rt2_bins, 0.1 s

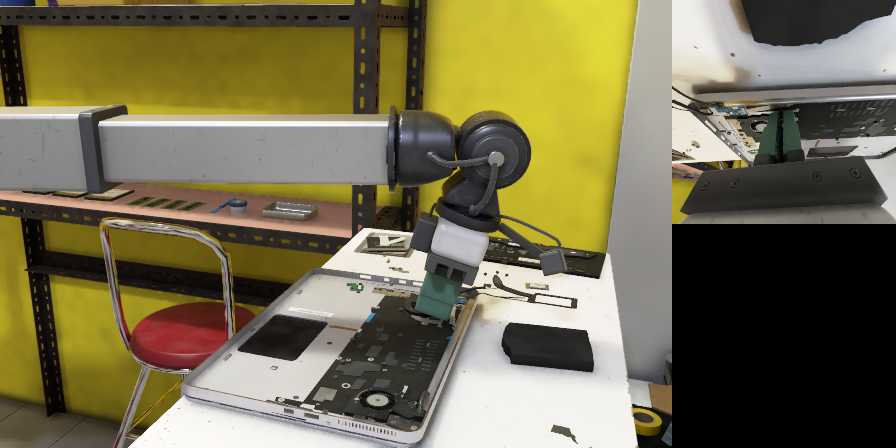R 421 936 29, -15 -22 -96, 85 -53 -1, 4. Camera 1028 590 324, -90 33 -28, 35 94 1

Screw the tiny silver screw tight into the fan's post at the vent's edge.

0 127 130 128 128 128 85 240
